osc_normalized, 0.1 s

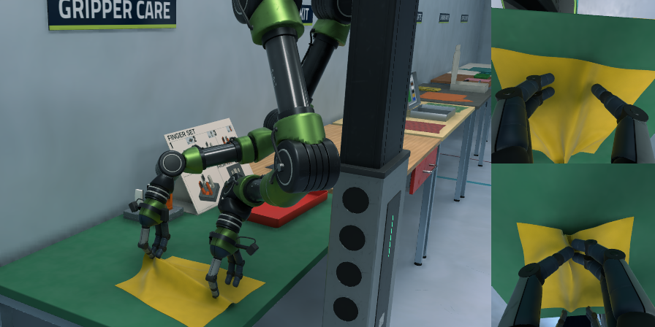R 386 215 64, 0 -1 -100, -3 -100 1, 0, tips 0 -7 143, 12 6 145, -12 5 145. L 158 233 40, 0 0 -100, 4 100 0, 55, tips 0 37 145, 12 -36 146, -12 -36 147. Base. Camera -474 1321 697, 46 -85 -26, -88 -48 4

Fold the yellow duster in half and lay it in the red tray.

[0.000, 0.000, 0.000, 0.000, 0.000, 0.000, 1.00, 0.000, 0.000, 0.000, 0.000, 0.000, 0.000, 0.000, 0.000, 0.000, 0.005, 0.005, -0.005, 0.000, 0.000, 0.000, 0.12, 0.000, 0.000, 0.000, 0.000, 0.000, 0.000, 0.000, 0.000, 0.000, 0.000, 0.000, 0.000]
